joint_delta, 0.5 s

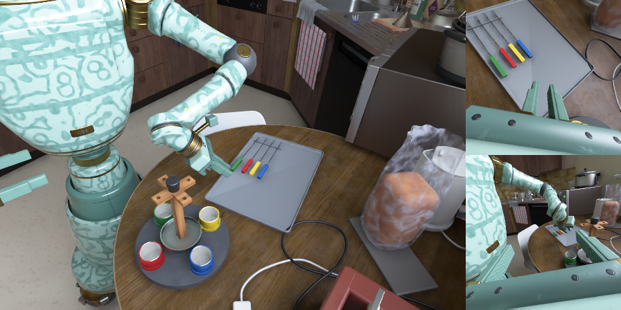R joints 30 48 -35 107 -68 79 -110, 376 -107 262, -22 97 -7, 97 22 11, 110. L joints 68 43 -95 114 93 -146 24, 425 304 102, 24 63 -73, 95 -32 3, 17. Torso joints 327. Base. Camera 938 8 648, -65 41 -64, 52 85 1

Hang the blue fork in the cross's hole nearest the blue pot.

L507569527422559556529500
